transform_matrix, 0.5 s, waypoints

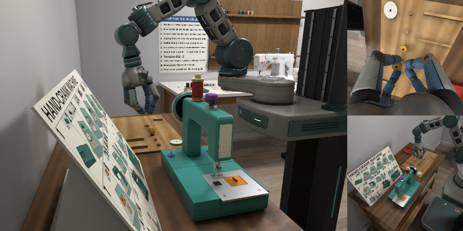R 512 -101 97, -19 2 -98, 81 -56 -17, 18, tips 0 -25 156, 12 0 150, 0 12 151, -29 0 156. Base. Camera 657 812 324, -26 -93 -26, -96 27 0
matrix: 0.556 0.809 -0.190 0.512 0.827 -0.562 0.022 -0.101 -0.089 -0.169 -0.982 0.097; gripper: 0.018; thumb: 0.000 -0.025 0.156; index: 0.012 0.000 0.150; middle: 0.000 0.012 0.151; ring: -0.029 0.000 0.156
base: 0.000 0.000 0.000

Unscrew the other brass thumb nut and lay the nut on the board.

matrix: 0.555 0.809 -0.191 0.506 0.826 -0.563 0.017 -0.129 -0.093 -0.167 -0.982 0.040; gripper: 0.003; thumb: 0.000 -0.017 0.152; index: 0.011 0.000 0.150; middle: 0.000 0.011 0.150; ring: -0.013 0.000 0.149
